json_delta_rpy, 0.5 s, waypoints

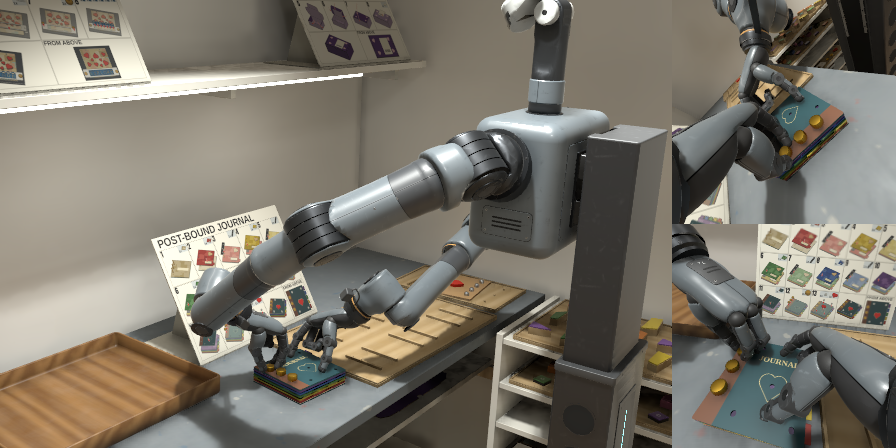R 449 182 46, 9 51 -85, 97 -23 -4, 54, tips 19 -3 123, 28 92 125, 6 44 74, -13 41 65. L 492 264 49, -1 -6 -100, 30 95 -6, 10, tips 12 -35 122, 25 -62 124, 6 -62 123, -13 -40 62. Base. Camera -517 1480 806, 55 -79 -27, -82 -58 3

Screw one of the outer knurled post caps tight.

{"right": {"position": {"x": 1.0, "y": -1.4, "z": -9.1}, "rotation": {"roll": -0.7, "pitch": 0.2, "yaw": -0.2}, "grip": 0.55, "thumb": {"thumb_x": -2.5, "thumb_y": 2.0, "thumb_z": 0.2}, "index": {"index_x": -0.2, "index_y": 0.5, "index_z": -0.2}, "middle": {"middle_x": 0.0, "middle_y": 0.0, "middle_z": 0.1}, "ring": {"ring_x": 0.0, "ring_y": 0.0, "ring_z": 0.1}}, "left": {"position": {"x": -3.3, "y": -0.6, "z": -4.9}, "rotation": {"roll": 0.9, "pitch": 0.7, "yaw": 16.7}, "grip": 0.18, "thumb": {"thumb_x": 0.5, "thumb_y": 2.2, "thumb_z": -0.2}, "index": {"index_x": 0.5, "index_y": -5.9, "index_z": 0.2}, "middle": {"middle_x": 0.0, "middle_y": -3.7, "middle_z": 0.1}, "ring": {"ring_x": 0.0, "ring_y": 0.0, "ring_z": 1.9}}, "base": {"forward": -0.2, "left": 0.0, "turn_left": 0.0}}
